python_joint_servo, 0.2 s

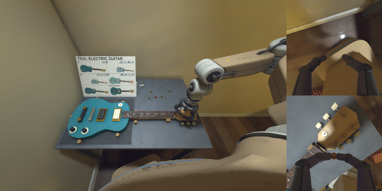R joints 103 58 -119 129 -70 -7 -45, 280 -340 840, 0 1 -100, -92 -40 0, 9, tips 0 -14 129, 0 11 130. L joints 16 27 -120 51 1 -20 -97, 50 330 431, 0 0 -100, 84 -54 0, 40, tips 0 28 146, 0 -28 147. Torso joints 480. Base. Head -20 49. Camera 94 -28 1347, 62 -23 -75, -34 -94 0
right.servo_j([1.793, 1.011, -2.082, 2.258, -1.225, -0.130, -0.783])
right.gripper.move(0.009)
right.move_thumb(0.000, -0.014, 0.129)
right.move_index(0.000, 0.011, 0.130)
left.servo_j([0.275, 0.471, -2.091, 0.882, 0.009, -0.353, -1.687])
left.gripper.move(0.040)
left.move_thumb(0.000, 0.028, 0.146)
left.move_index(0.000, -0.028, 0.147)
torso.move(0.480)
base.move(0.000, 0.000, 0.000)
head.move(-0.351, 0.849)

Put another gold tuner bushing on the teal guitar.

right.servo_j([1.761, 1.051, -2.098, 2.210, -1.207, -0.162, -0.818])
right.gripper.move(0.000)
right.move_thumb(0.000, -0.010, 0.127)
right.move_index(0.000, 0.005, 0.127)
left.servo_j([0.276, 0.472, -2.091, 0.883, 0.008, -0.353, -1.687])
left.move_index(0.000, -0.028, 0.146)
